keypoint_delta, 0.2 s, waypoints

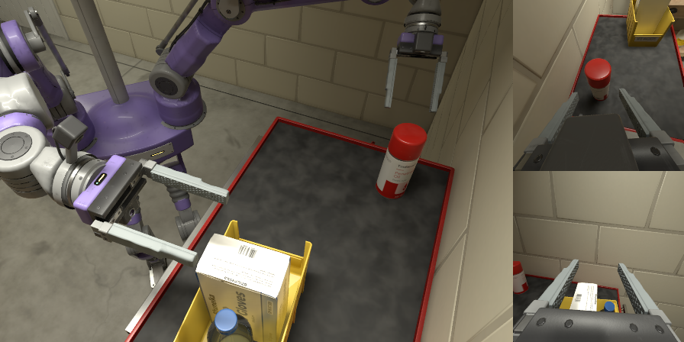R -71 362 238, 94 9 -34, -34 0 -94, 75. L 302 511 620, -13 71 -69, -98 0 19, 78. Camera 699, -2 75 66, 100 3 0

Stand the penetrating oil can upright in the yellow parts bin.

R500500500 L497510491
